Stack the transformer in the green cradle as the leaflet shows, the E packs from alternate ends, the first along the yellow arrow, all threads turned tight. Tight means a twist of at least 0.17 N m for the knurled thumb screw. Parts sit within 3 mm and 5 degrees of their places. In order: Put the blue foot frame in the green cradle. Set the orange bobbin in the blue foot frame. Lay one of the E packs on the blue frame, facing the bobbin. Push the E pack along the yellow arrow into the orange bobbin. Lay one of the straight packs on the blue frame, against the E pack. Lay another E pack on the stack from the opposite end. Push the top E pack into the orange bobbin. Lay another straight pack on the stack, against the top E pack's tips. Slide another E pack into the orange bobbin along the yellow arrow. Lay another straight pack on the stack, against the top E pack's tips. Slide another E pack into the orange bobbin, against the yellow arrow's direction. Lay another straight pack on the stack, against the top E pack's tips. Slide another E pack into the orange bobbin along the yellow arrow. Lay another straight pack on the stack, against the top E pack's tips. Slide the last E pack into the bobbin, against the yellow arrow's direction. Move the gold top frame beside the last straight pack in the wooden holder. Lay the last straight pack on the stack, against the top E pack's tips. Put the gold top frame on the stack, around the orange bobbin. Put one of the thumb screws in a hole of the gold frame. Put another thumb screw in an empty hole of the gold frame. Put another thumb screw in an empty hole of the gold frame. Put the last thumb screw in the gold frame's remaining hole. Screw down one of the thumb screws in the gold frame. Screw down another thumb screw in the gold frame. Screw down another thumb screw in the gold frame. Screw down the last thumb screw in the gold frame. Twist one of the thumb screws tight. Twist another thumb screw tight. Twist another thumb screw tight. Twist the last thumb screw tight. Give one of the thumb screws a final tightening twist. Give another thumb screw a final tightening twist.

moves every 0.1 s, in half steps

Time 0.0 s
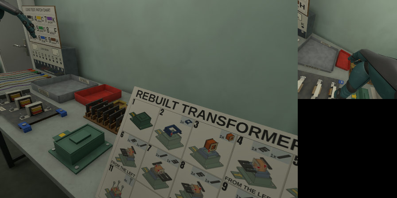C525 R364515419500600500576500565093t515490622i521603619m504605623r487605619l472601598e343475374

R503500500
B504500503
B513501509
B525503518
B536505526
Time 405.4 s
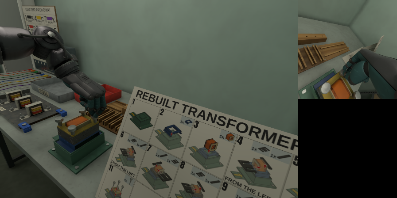C525 R461565357499600500597501477000t515543620i523557622m506557622r491531577l482532569e419514336

R501508506498616501500t500492502r500500501l500501502
R501510506498616501500t500492502m500503502
R501510506498616501500t501491502
R500510504498582501500l500500501
R502510503498534501500t500498501m500503502
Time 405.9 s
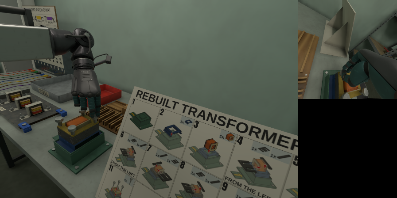C525 R461565357500600500541500409009t515534622i524558622m506558623r491531578l482532570e431514360

Rt500502500
hold
hold
R500504504
R500498504501498502500t500501500m500504502
R501498502501466502500
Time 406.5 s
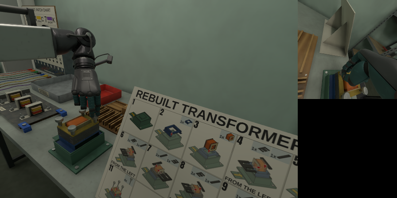C525 R461564358499600500544500410007t515537622i524558622m506560624r491531578l481532570e432514360

R500498500502418499500
R499498498502392499500m500498499
R498498497502386499500
R501500497502384499500
R501500497502384499500
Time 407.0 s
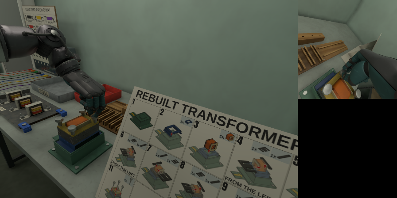C525 R460564357498600499600502492006t515537622i524558622m506559623r491531578l481532570e419513339

R501500497503384498500
R502500499503384498500
R503498498503386498500
R503498498503390501500
R504500500503390501500
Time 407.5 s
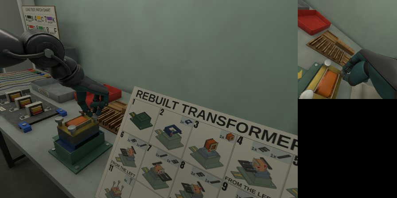C525 R460564357500600498554502584006t515537622i524558622m506558623r491531578l481532570e428513316

R507500500503386501500
R504498500503384501500
R506498501502386503500
R506502501502416503500
R503510501501462502500
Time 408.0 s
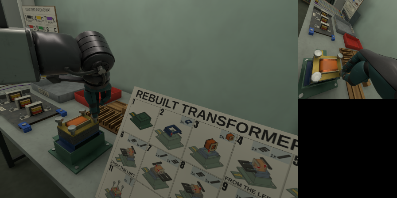C525 R461564357501600500466500594006t515537622i524558622m506559623r491531578l481532570e453514316

R500510500501520502500
R498506501499576503500m500499499
R497506499498608501500
R497506499500616500500
R498506501500616500500t501500500
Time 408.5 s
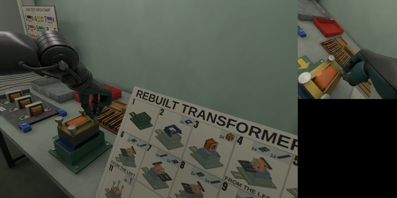C525 R461565356499600500544501590006t514537622i524558622m506560623r491531578l481532570e436515313

R499506503499612498500
R498506504499612498500m500497500
R498506504499614498500
R500506504499616498500t502499500i499501500
R500506504499616498500
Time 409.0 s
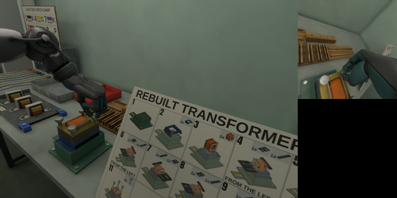C525 R460565357499600500600501503006t514537622i524558622m507559624r491531578l481532570e419514329

R502506503499618498500m500497499
R503506505498618501500
R503504505498616501500m500496498
R503504505498616501500i501501500
R503502505497590499500
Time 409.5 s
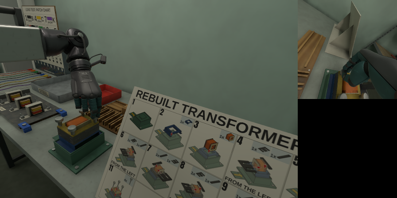C525 R461565357499600501550501413007t514536622i523558622m507559623r491531578l481532570e428515356

R502494503497544499500t502501500m499497499
R501492502m499496499
hold
R501498502t499500500i500499500m500499500
Rm500502501
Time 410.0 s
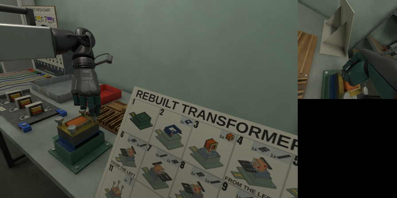C525 R461564357500600500540500408005t516537622i524559622m506555622r491531578l481532570e432514360

Rm500503501
R503500501500490500500t499495500i500505501m500508501
R502500499500470500500t500492500i500509501m500510500
R502500499500446500500t500489500i500511501m500512500
R502500499500422500500
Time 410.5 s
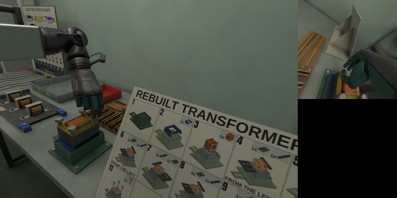C525 R461564358499600500566500425024t515528622i524567623m506568623r491531578l481532570e428514356

R501498497500410500500
R501498497500406500500
R501498497502406499500
R501500497502406499500
R502504499502418499500
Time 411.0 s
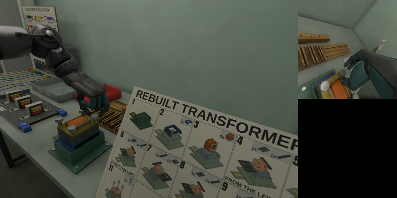C525 R461564357499600499600501504030t515525622i524570623m506570623r491531578l481532570e418513334

R502510499503438501500
R502516499503460501500
R502518499
R502514499
R503508501502500499500
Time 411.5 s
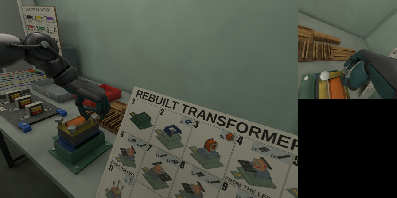C525 R461567357500600500596501528030t515525622i524570623m506570623r491531578l481532570e420516326

R503502501
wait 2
Rt500504500i500496500m500496500
Rt500505500i500494500m500495500
Ri500494500m500495500
Rt500505500i500493499m500495500
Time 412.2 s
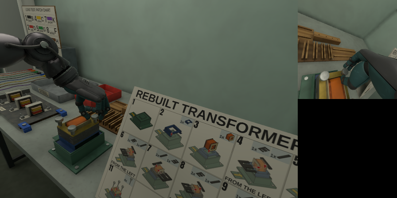C525 R461567357500600500596500528022t515528622i524565623m506566623r491531578l481532570e419516326

Rt500504500i500494499m500495500
Rt500504500i500499500m500495500
Rt500504500m500495500
Rt500501500i499499500m500499500
Rt501511496i498493498m500495497r500500498l501500499
Rt502520492i498487497m500490495r500499496l502499496
Rt503526488i498485495m499486493
Rt503525489i498485496r500499496l502499496
